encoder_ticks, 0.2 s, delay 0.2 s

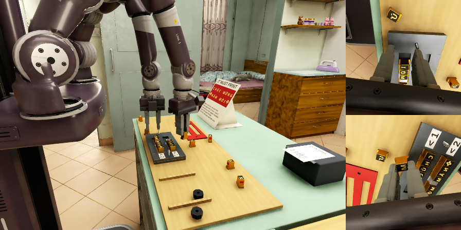R joints -24 29 30 95 -1 26 -95, 408 -34 90, 0 0 -100, -87 -49 0, 17. L joints -23 19 39 113 1 9 -75, 318 76 74, 0 0 -100, 99 -14 -1, 32. Torso joints 691. Base. Camera 204 -662 375, 25 91 -32, 97 -26 0
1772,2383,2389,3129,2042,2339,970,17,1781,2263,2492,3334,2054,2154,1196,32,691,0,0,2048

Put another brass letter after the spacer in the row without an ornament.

1653,2378,2395,3137,2037,2333,1381,0,1936,2232,2504,3404,2014,2103,862,32,691,0,0,2048
